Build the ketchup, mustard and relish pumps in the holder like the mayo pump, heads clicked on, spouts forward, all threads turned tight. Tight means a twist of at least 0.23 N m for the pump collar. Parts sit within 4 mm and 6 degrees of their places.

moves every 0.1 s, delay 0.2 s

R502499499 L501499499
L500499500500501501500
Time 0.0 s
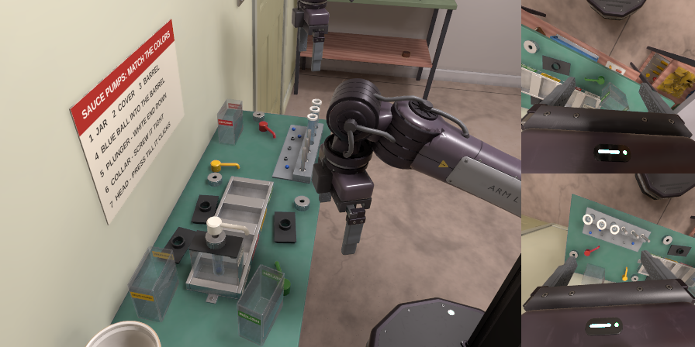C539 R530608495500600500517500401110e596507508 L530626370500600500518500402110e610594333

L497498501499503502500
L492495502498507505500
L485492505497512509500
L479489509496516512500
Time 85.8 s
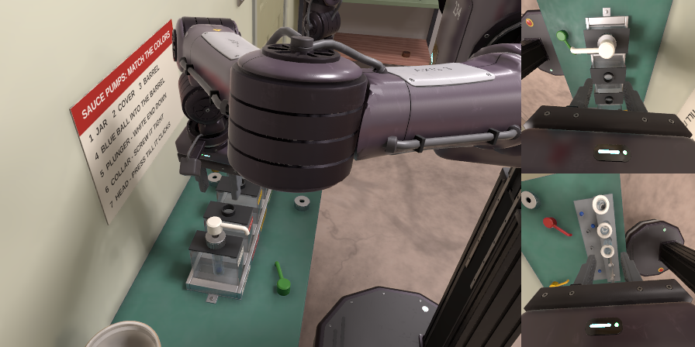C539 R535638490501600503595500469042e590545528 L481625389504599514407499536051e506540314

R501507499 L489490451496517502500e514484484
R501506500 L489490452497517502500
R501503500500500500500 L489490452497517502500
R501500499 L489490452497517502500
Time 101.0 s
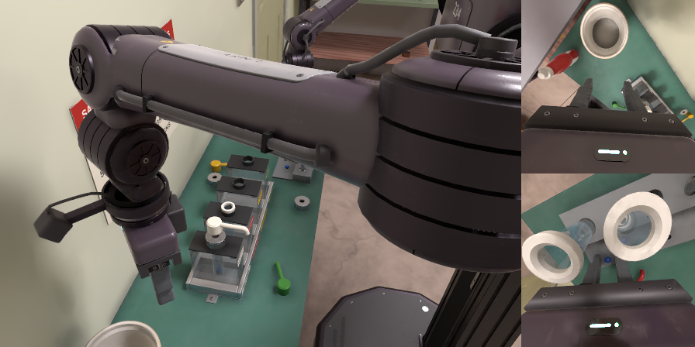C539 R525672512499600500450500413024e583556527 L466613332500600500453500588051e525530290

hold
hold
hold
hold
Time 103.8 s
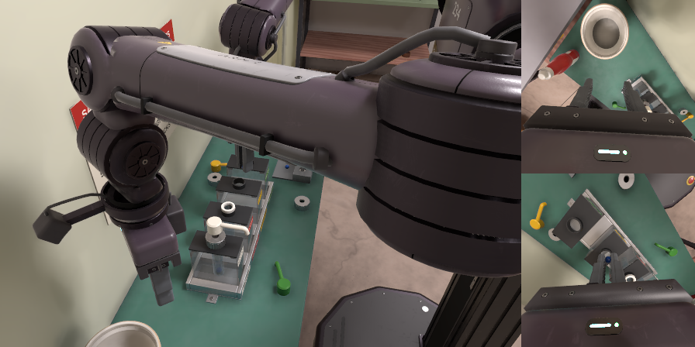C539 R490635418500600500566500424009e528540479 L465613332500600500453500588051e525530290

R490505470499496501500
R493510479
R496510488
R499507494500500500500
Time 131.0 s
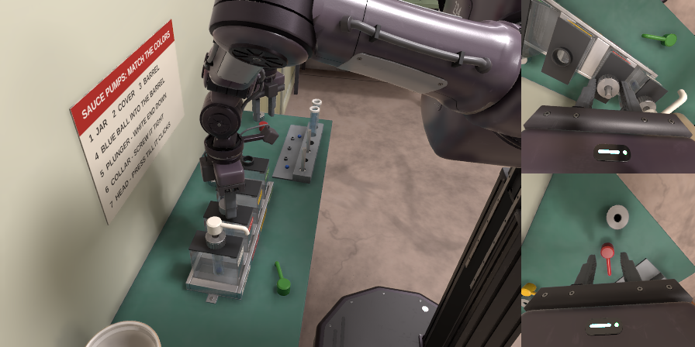C539 R503663516500600499584501554041e565552522 L483645400500600500526500403047e502529343

L501499498501486500500
L501499499501473501500
L501499499500461501500
L501499499500451500500
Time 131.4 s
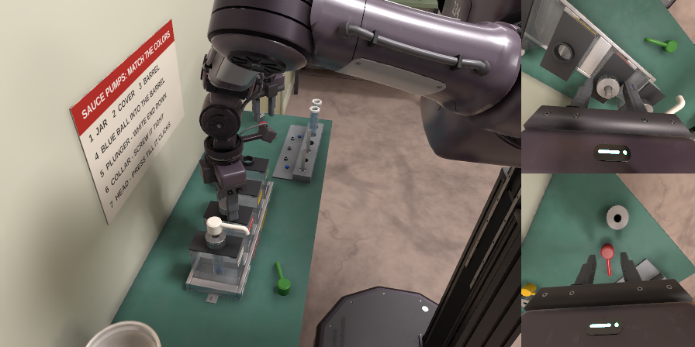C539 R503663516500600499584501554041e566552522 L483645399500600500540500408051e502529342

L501500499500447500500
L501500499500447500500
L501499498501447500500
L501499498501447500500
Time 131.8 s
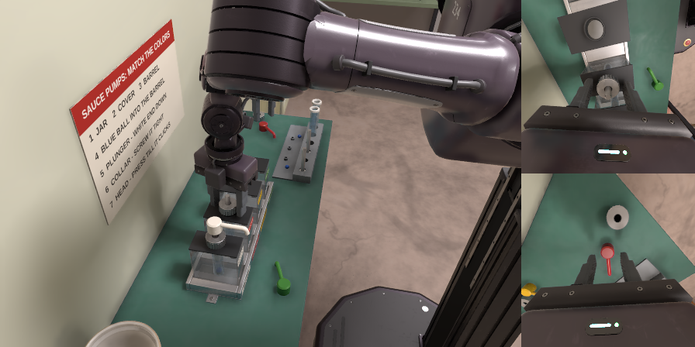C539 R503663516500600499584501554041e565552522 L483645400500600500591500459051e500535338

L501499499500447500500
L501500499500447500500
L500500499500447500500
L501499499500447500500e499510498
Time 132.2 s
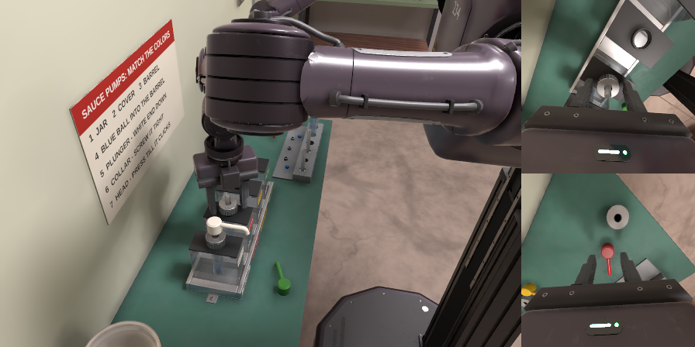C539 R503663516500600499584501554041e565552522 L483645399500600500588500547051e500544334

L501499499500447501500
L501499499500447501500e500506502
L501500499500447500500e500502503
L501499499501447500500e500497502
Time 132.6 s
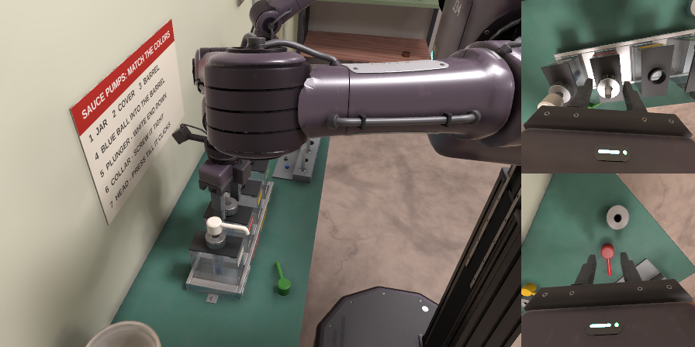C539 R503663516500600499584501554041e565552522 L483645399500600500527500596051e499547333

L501498499501447500500e500499502
L501499499500447500500e499502501
L501500499500447500500e499501502
L500499499500447500500
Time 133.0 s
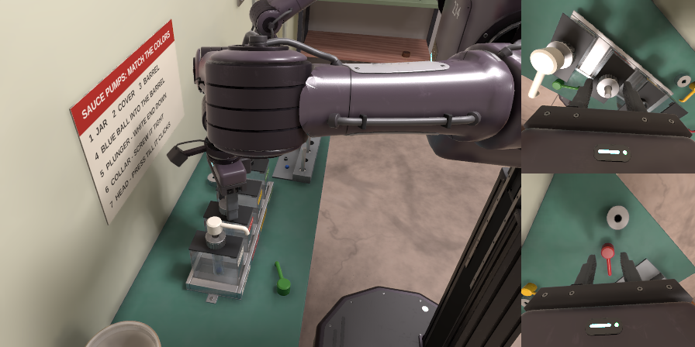C539 R503663516500600499584501554041e566552522 L483645399500600500458500591051e499546333

L501500499500447500500e500501503
L501500498500447500500e500498503
L501498499500447500500e500498503
L501498499500447500500e499501500
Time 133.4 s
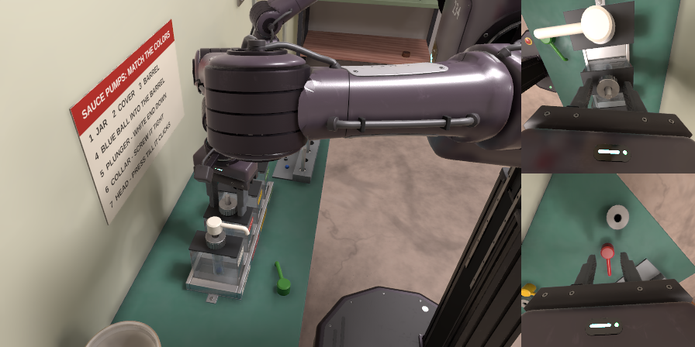C539 R503663516500600499584501554041e566553522 L483645399500600500403500522051e499547333

L501499499500447500500e499501501
L500500499501447500500e500500502
L501501499500447500500e499503500
L501498499500448500500e500500503
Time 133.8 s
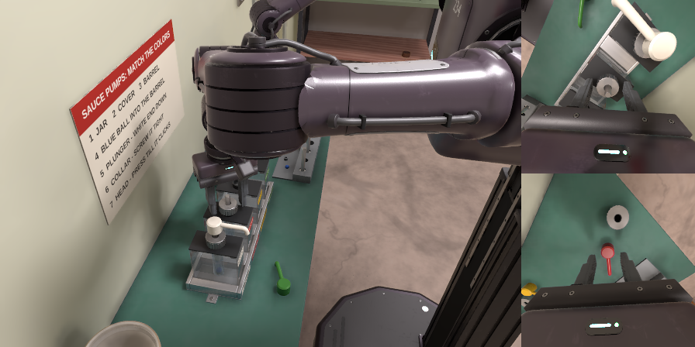C539 R503663516500600499584501554041e565552522 L483645399500600500416500445051e499547333

L501499499500456500500
L502500498500466500500
L500498499500481501500
L501500499500494500500
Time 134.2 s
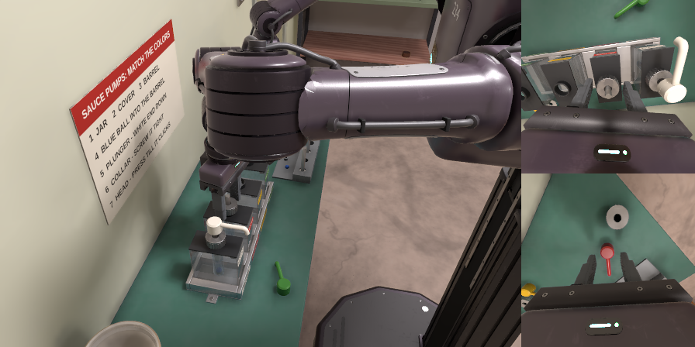C539 R503663516500600499584501554041e566553522 L483644399500600500468500405051e499548332

L501500499
R501499499
L501499499500500500480
hold
hold
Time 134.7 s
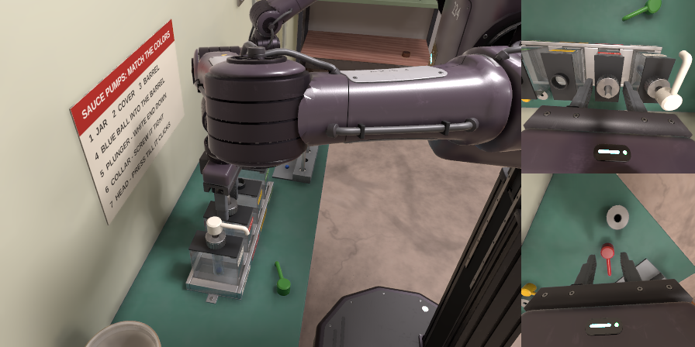C539 R503663516500600499584501554041e566553522 L483644399500600500474500404051e499549332

hold
hold
hold
L501499499501503500494
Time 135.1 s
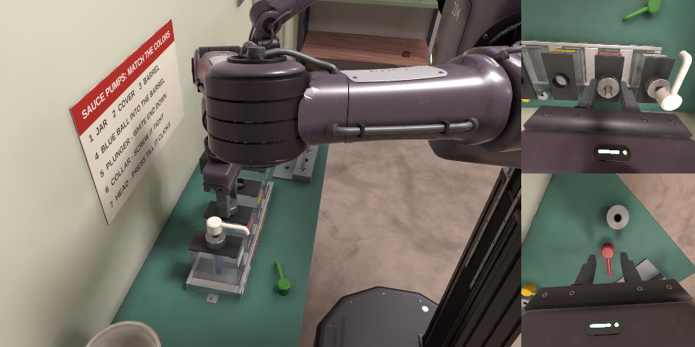C539 R503663516500600499584501554041e566553522 L483644399500600499474499403036e499549333

L501499499501514500500e500494502
L501500499500526500500
L501500499500539501500
L501500499500548500500
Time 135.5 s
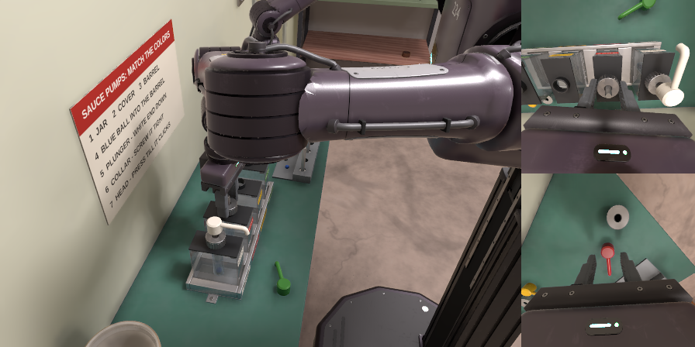C539 R502663515500600499584501554041e565552522 L483644399500600500454500411036e499547333

L501500499500552500500e500487507
L501500499500553500500
L501500499500552500500
L501500499500552500500e501489507
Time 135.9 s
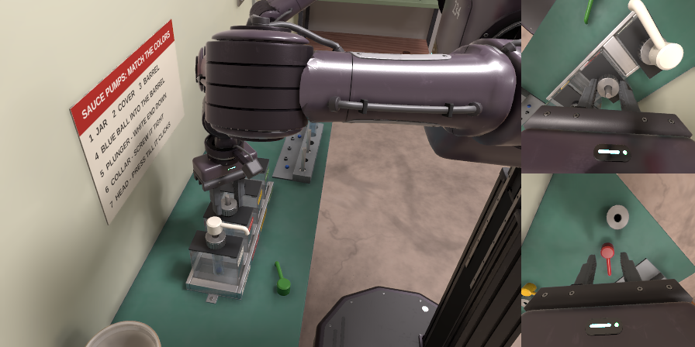C539 R503663516500600499584501554041e565552522 L483644399500600500409500458036e500543334

L501500499500553500500
L501500498500553500500e502486509
L501500498500552500500
L501500498499552500500
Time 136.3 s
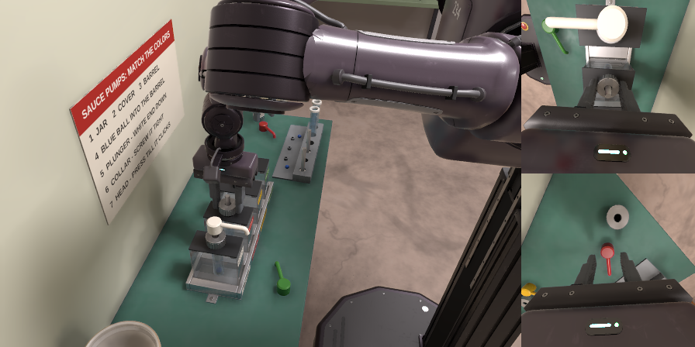C539 R503663516500600499584501554041e565552522 L483644399500600500411500545036e500536337

L501500499499552500500e500497506
L501500499500552500500e499503502
L500500498500553500500e500501502
L500500498500553500500e499504502
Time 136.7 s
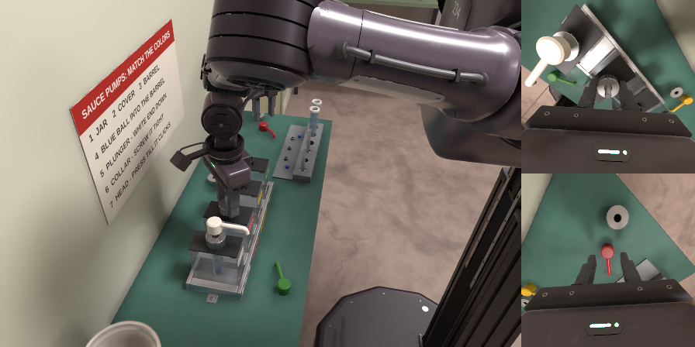C539 R503663516500600499584501554041e565552522 L483644399500600500460500592036e501533339

L500500499499552500500
L500500499500552500500e500500504
L500500498500553500500e500501503
L501500498500553500500e499503501
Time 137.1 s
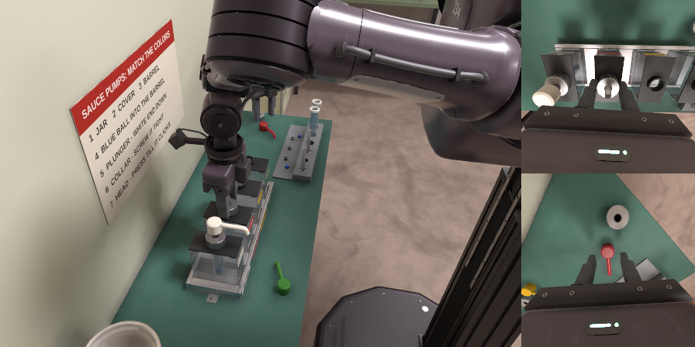C539 R503663516500600499584501554041e565552522 L483645399500600500538500592036e501533339

L501500499500552501500e499504501
L501500499500552501500e499503503
L501500499500553501500e500500504
L500500499500553500500e500499505
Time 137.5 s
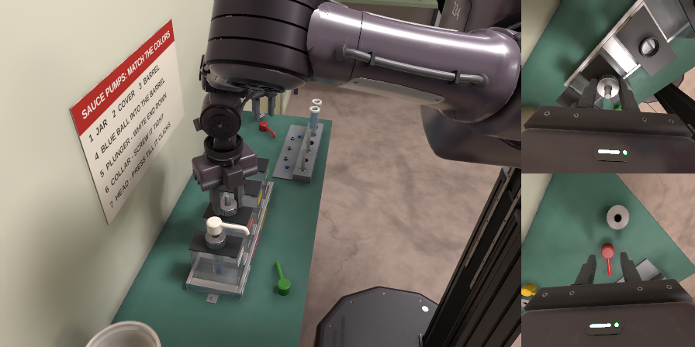C539 R503663516500600499584501554041e565553522 L483645399500600500593500537036e501533339

L500500499499552500500e499503503
L500500499500552501500e499503502
L501500499500553501500e499503501
L501500499500551501500
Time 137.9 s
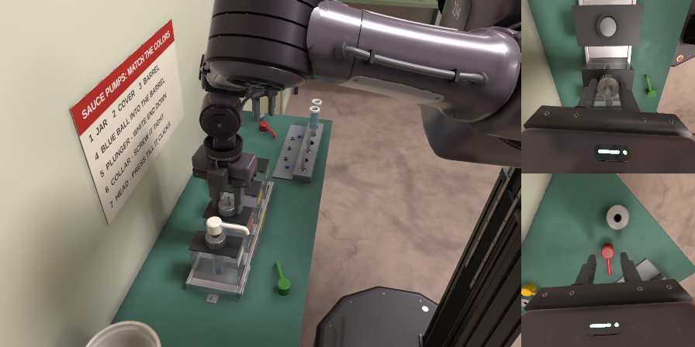C539 R503663516500600499584501554041e566552522 L483645399500600500591500459036e501533340

L501501499500543500500
L501501499500534500500
L501500499500519500500
hold
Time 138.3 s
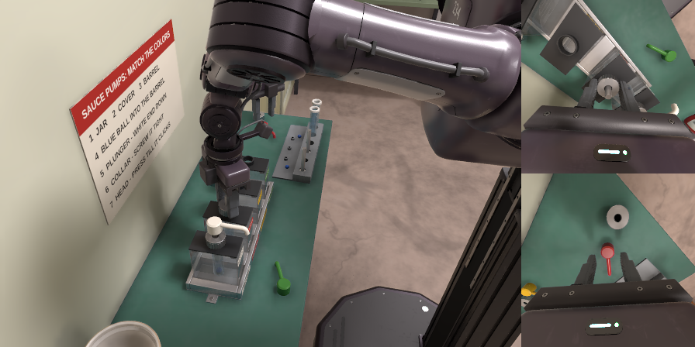C539 R503663516500600499584501554041e565552522 L483645399500600500543500410036e501531341

L501500499501501501500
hold
hold
L500500499500500500515
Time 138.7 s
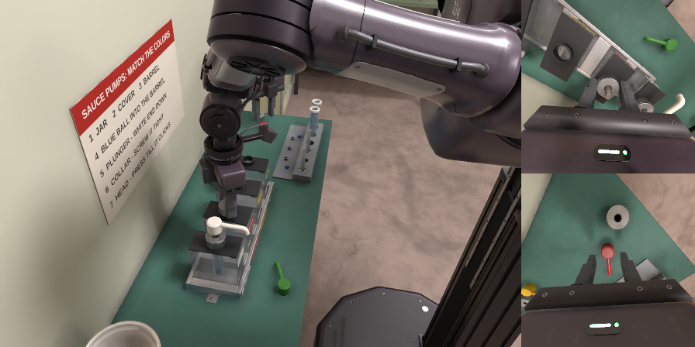C539 R503663516500600499584501554041e565552522 L483645399500600500533500406036e502530341

hold
L501500499
hold
hold
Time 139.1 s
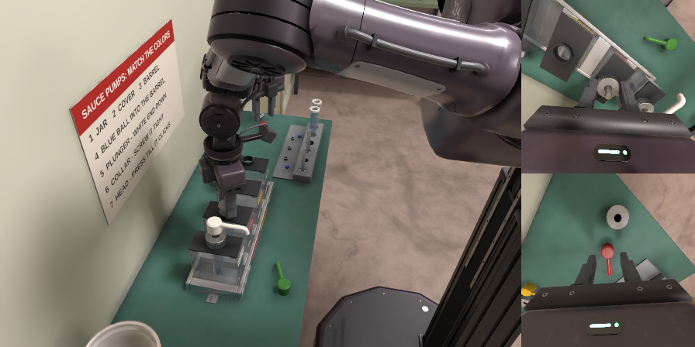C539 R503663516500600499584501554041e565552522 L483645399500600500533499405042e502530342

hold
L500499499500497500500
L500499499500486500500
L501500499501473501500
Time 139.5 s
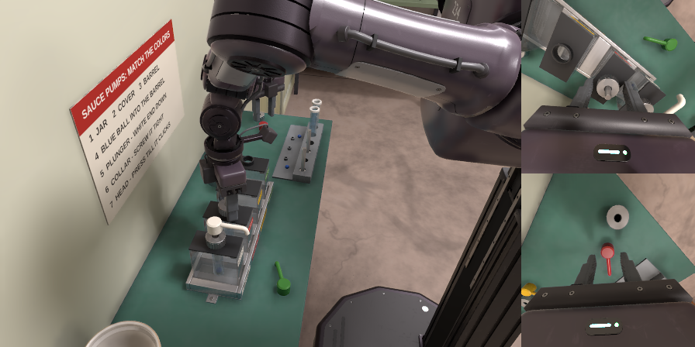C539 R503663516500600499584501554041e565552522 L483645399500600500533500406051e502530342

L501500499501460501500
L501500499500451500500
L501499499500447500500
L501499499500446500500
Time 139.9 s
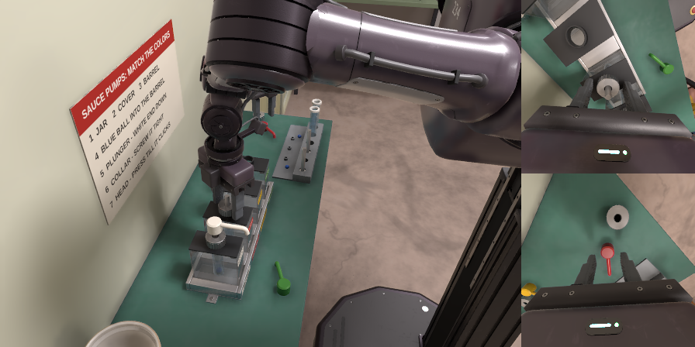C539 R503663516500600499584501554041e565552522 L483645399499600500573500431051e501533339

L501499499501446500500e498514496
L501500498501446500500
L501500499500447500500
L501500499500447500500
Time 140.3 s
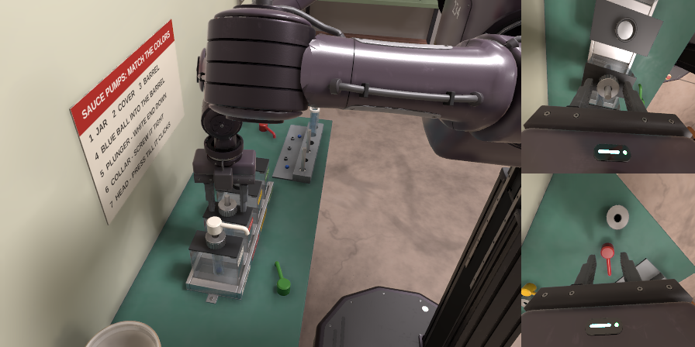C539 R503663516500600499584501554041e565552522 L483645399500600500599500517051e500541335

L501499499500446500500
L501499499500446500500e500510499
L501500499500447501500
L501499499500447501500e499502501
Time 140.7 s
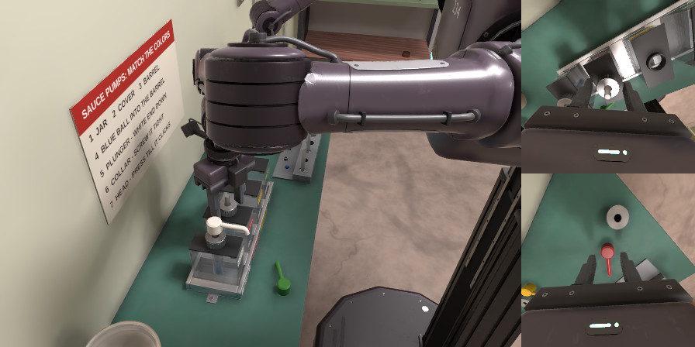C539 R503663516500600499584501554041e565552522 L483645399500600500563500577051e499546333

L501499499500446500500
Re495498497 L501500499501446500500e500499503
L501501498500447500500
L500498499500447500500e500496504
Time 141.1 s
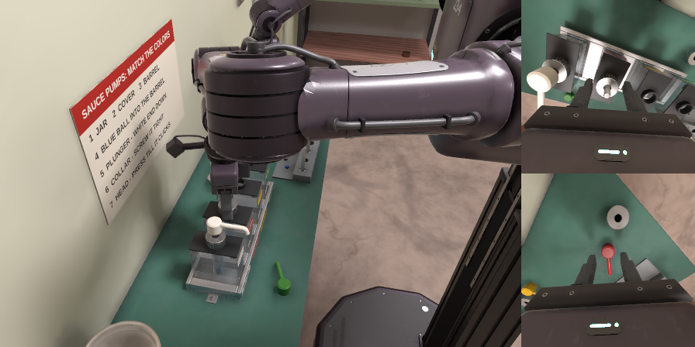C539 R503663516500600499584500554041e565552522 L483645399500600500477500597051e499548333

L501500498500446500500
L501499499500446500500e499501500
Re496500498 L501499499501446500500e500499501
L501500499500446500500e500498504
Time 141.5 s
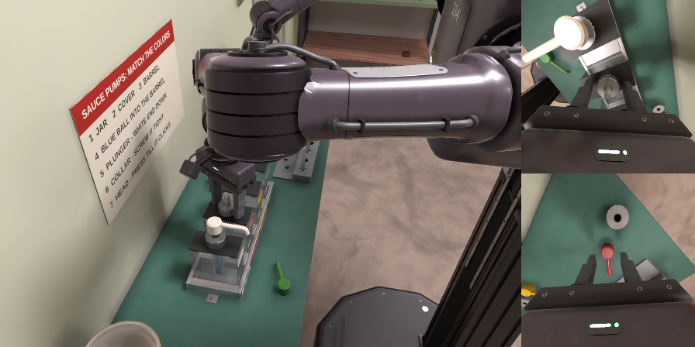C539 R503663516500600499584501554041e565552522 L483645399500600500413500550051e499548333

L501500498500447500500e500502504
L500498499500448501500e499503500
Re495501499 L501499499500455500500e499499501
L501501499501466500500
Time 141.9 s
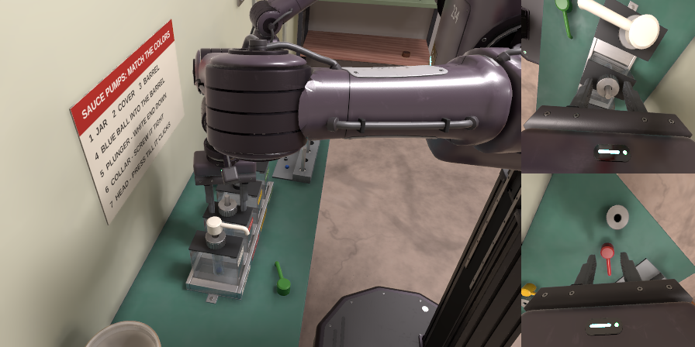C539 R502663516500600499584501554041e566553522 L483645399500600500402500481051e499547333

L501500499500481500500e500500503
L501498499
hold
hold
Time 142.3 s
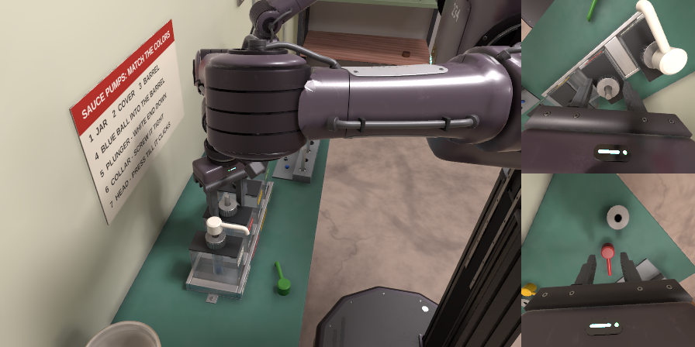C539 R502663516500600499584501554041e566553522 L483645399500600500418500442051e499547333

L501500499500500500480
hold
hold
hold
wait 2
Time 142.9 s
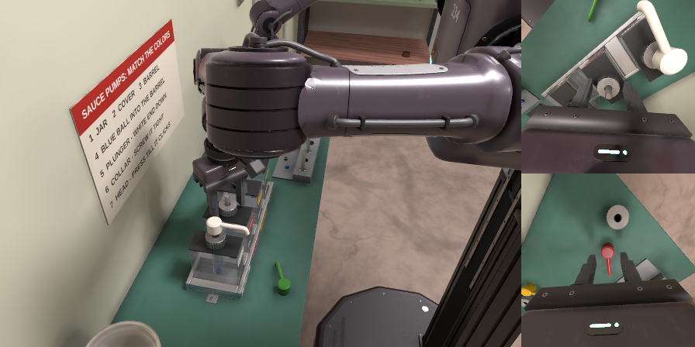C539 R503663516500600499584501554041e566553522 L483645399500600500418500442047e499547333

L501499498501502500500
L501499498500513500494
L501499499500526500500
L501499499500538500500
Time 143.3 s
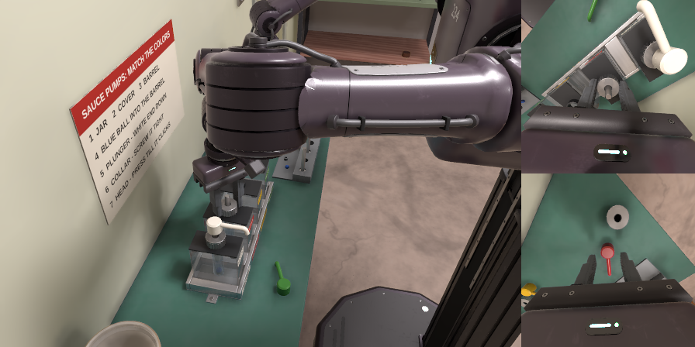C539 R503663516500600499584501554041e566553522 L483645399500600500418500443036e499547333

L501499499500547500500e500488506
L501499499500551500500
L501499499500551500500
L501500499500551500500
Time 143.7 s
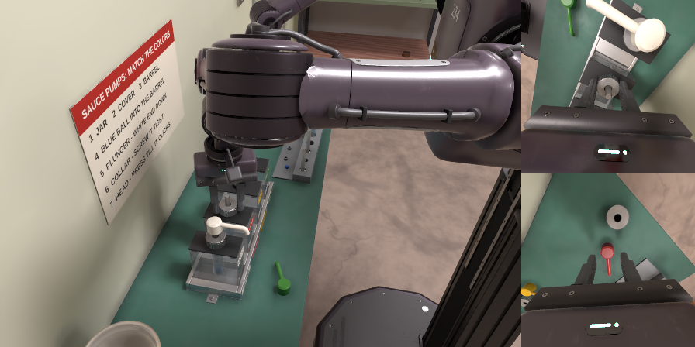C539 R502663516500600499584501554041e566553522 L483645399500600500400500504036e500542335

L501499499500551501500e501487509
L501499499500551500500
L501499499500551500500
L501499499500551500500e502487510
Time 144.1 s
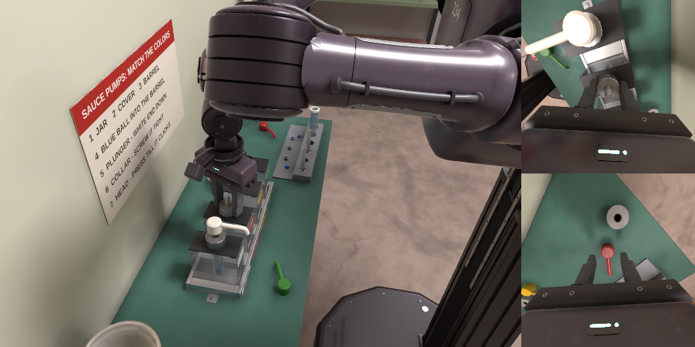C539 R502663516500600499584501554041e565552522 L483645399500600500432500573036e500537338

L501499499500551500500e501493507
L501499499500551500500e500499503
L501500498500551500500e500501501
L501499498500551500500e500500502
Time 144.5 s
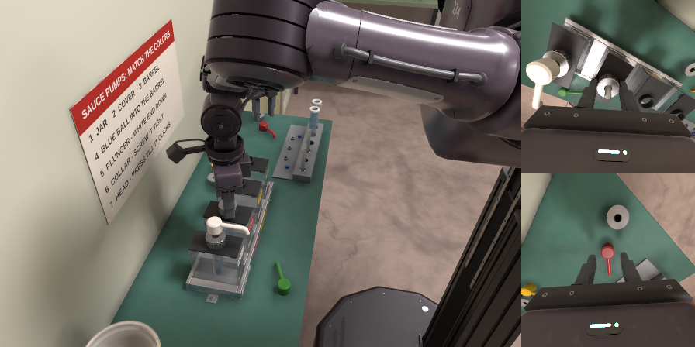C539 R503663516500600499584501554041e565552522 L483645399500600500493500600036e501533340

L501499499500551500500e500500502
L500499499500551500500e499502501
L500499499500551500500e499502501
L501500499500551500500e499503500
